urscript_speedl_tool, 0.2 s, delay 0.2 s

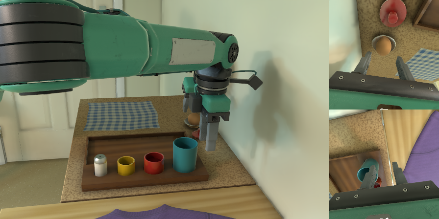R 107 337 622, 0 100 0, 18 0 -98, 39. L 113 389 942, -10 90 43, -98 -1 -21, 59. Base. Camera 462, 1 39 92, 100 -3 0

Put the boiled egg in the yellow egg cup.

speedl(in_tool([0.000, 0.000, 0.000, 0.00, 0.00, 0.00]), a=5) # right
rq_move(164) # right
speedl(in_tool([0.023, -0.003, 0.078, -0.02, -0.01, -0.03]), a=5) # left
rq_move(118) # left
set_base([0.000, 0.000, 0.00])
